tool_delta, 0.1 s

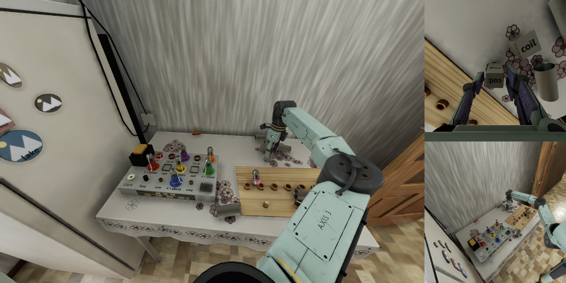R 308 507 562, 0 100 0, 69 0 72, 45. Base. Head 20 38. Camera 565, 0 62 79, 100 0 0

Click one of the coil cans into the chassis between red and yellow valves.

R500500500500500500476 B500500500
